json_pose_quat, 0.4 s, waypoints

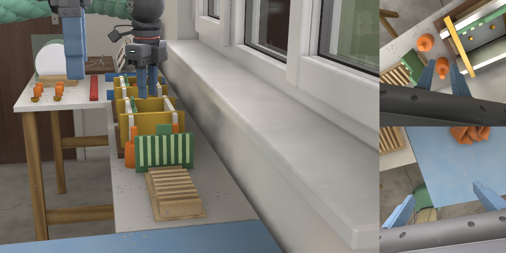R 617 -408 338, 0 0 -100, 0 -100 0, 110. L 752 82 173, -1 0 -100, 66 75 -1, 30. Base. Camera 650 -1039 445, 17 94 -31, 98 -18 0
{"right": {"position": [0.617, -0.408, 0.338], "rotation": [0.001, -1.000, 0.000, 0.001], "gripper": 0.110}, "left": {"position": [0.752, 0.082, 0.173], "rotation": [0.003, -0.354, -0.935, 0.003], "gripper": 0.030}, "base": [0.000, 0.000, 0.000]}

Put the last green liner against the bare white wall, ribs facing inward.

{"right": {"rotation": [0.000, -1.000, 0.000, 0.000]}, "left": {"position": [0.769, 0.017, 0.172], "rotation": [0.003, -0.131, -0.991, 0.001]}}
